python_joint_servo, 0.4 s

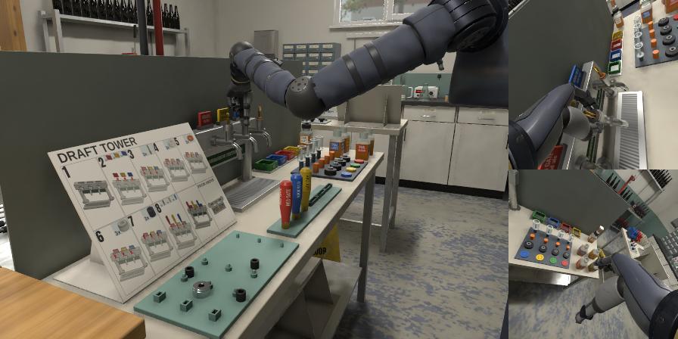R joints 110 94 -88 129 -99 77 -144, 419 -379 1227, 0 0 -100, 100 0 0, 96, tips 15 -12 123, 21 106 124, 4 106 125, -13 107 122, -28 104 102. L joints 51 36 -28 75 61 -76 -19, 658 287 1067, -1 0 -100, -83 55 1, 24, tips 16 -25 124, 24 -64 125, 6 -65 125, -10 -41 57, -22 -41 52. Torso joints 823. Base. Camera -282 1060 1233, 73 -63 -26, -65 -76 0
right.servo_j([1.914, 1.636, -1.535, 2.245, -1.724, 1.352, -2.514])
right.gripper.move(0.096)
right.move_thumb(0.015, -0.012, 0.123)
right.move_index(0.021, 0.106, 0.124)
right.move_middle(0.004, 0.106, 0.125)
right.move_ring(-0.013, 0.107, 0.122)
right.move_little(-0.028, 0.104, 0.102)
left.servo_j([0.886, 0.631, -0.495, 1.311, 1.058, -1.333, -0.331])
left.gripper.move(0.024)
left.move_thumb(0.016, -0.025, 0.124)
left.move_index(0.024, -0.064, 0.125)
left.move_middle(0.006, -0.065, 0.125)
left.move_ring(-0.010, -0.041, 0.057)
left.move_little(-0.022, -0.041, 0.052)
torso.move(0.823)
base.move(0.000, 0.000, 0.000)

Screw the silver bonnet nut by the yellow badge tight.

right.servo_j([1.914, 1.636, -1.536, 2.243, -1.723, 1.351, -2.517])
left.servo_j([1.127, 0.505, -0.558, 0.791, 1.371, -1.609, -1.266])
left.gripper.move(0.009)
left.move_thumb(0.016, -0.041, 0.120)
left.move_index(0.023, -0.058, 0.123)
left.move_middle(0.006, -0.056, 0.122)
left.move_ring(-0.010, -0.043, 0.056)
left.move_little(-0.022, -0.042, 0.051)
